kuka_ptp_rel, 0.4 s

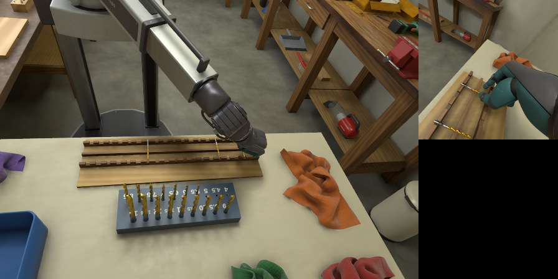R joints -32 76 172 39 -68 -63, 530 447 852, -24 -1 -97, 6 100 -2, 0, tips 20 37 122, 21 61 122, 6 29 74, -9 26 81, -17 28 71. Torso joints 705. Base. Camera 988 141 1468, -61 24 -75, 19 97 15

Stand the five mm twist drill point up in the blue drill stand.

PTP_REL {A1 0.62, A2 -0.39, A3 8.7, A4 1.82, A5 -2.25, A6 -1.22}
